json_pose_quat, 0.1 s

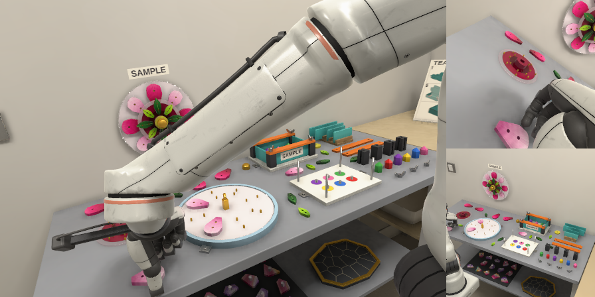R 411 333 4, 0 0 -100, 99 -12 0, 23, tips 24 35 154, 24 98 156, 9 62 105, -14 57 94, -30 55 84. Base. Camera -64 338 426, 88 -34 -34, -39 -91 -11
{"arm": {"position": [0.411, 0.333, 0.004], "rotation": [0.003, 0.749, 0.663, 0.000], "gripper": 0.023, "thumb": [0.024, 0.035, 0.154], "index": [0.024, 0.098, 0.156], "middle": [0.009, 0.062, 0.105], "ring": [-0.014, 0.057, 0.094], "little": [-0.030, 0.055, 0.084]}, "base": [0.000, 0.000, 0.000]}

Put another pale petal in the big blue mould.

{"arm": {"rotation": [0.003, 0.748, 0.663, 0.000], "thumb": [0.024, 0.037, 0.154], "index": [0.024, 0.097, 0.156], "ring": [-0.014, 0.057, 0.093]}}
